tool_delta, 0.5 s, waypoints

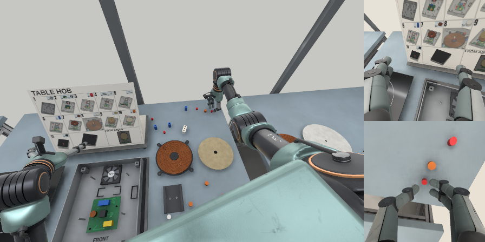R 195 641 599, 0 100 0, -37 0 93, 20, tips 0 -19 145, 12 18 147, -12 18 147. L -443 470 237, -42 59 69, 91 24 34, 126, tips 0 75 145, 12 -74 147, -12 -74 147. Base. Head -22 52. Camera 1537, 0 79 61, 100 0 0

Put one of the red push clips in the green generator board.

R499501518500500500501t500499500i500501500m500501500 L500500500 B500500500
